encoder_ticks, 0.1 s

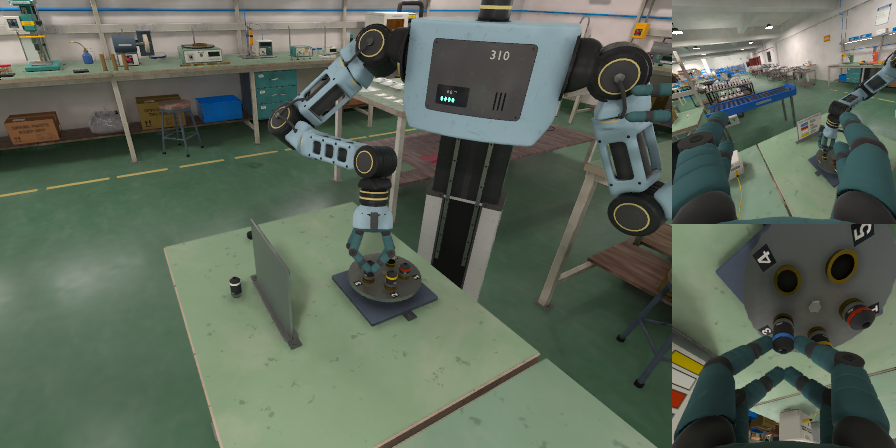R joints 26 47 -65 130 -150 82 135, 349 -106 97, 27 14 -95, -44 90 0, 18, tips 19 -18 130, 19 17 131, -19 6 127, -19 -6 127. L joints -1 22 61 134 -58 99 -128, 309 289 476, 49 -87 -7, -87 -47 -16, 112, tips 19 66 131, 19 -66 131, -19 -66 131, -19 66 131. Torso joints 795. Base. Camera 975 134 596, -76 -40 -51, -47 88 2
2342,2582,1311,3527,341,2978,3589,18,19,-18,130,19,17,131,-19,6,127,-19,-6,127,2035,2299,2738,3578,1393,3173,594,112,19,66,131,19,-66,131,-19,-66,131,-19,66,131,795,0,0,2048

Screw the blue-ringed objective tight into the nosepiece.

2353,2589,1308,3525,365,2961,3535,5,19,-17,130,19,15,130,-19,6,127,-19,-6,127,2035,2299,2738,3578,1393,3173,593,112,19,66,131,19,-66,131,-19,-66,131,-19,66,131,795,0,0,2048
